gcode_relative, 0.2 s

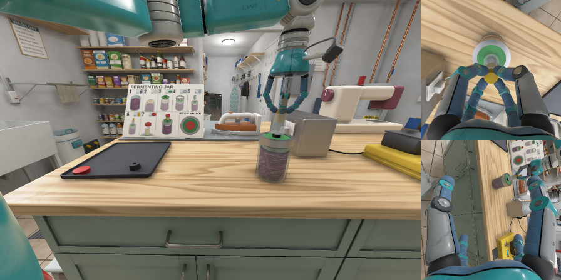R 374 -255 311, 15 83 -54, 98 -5 19, 126, tips 0 -73 123, 72 0 123, 0 72 123, -72 0 123. L 544 157 200, 2 0 -100, -95 -31 -2, 17, tips 0 15 123, 14 0 123, 0 -16 123, -16 0 122. Base. Head 40 19. Camera 147 60 243, 72 61 -33, 65 -76 0

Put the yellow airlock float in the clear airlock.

T2 G91 G1 X0.2 Y0.5 Z0.4 A-0.3 B0.4 C0.0 S2.0
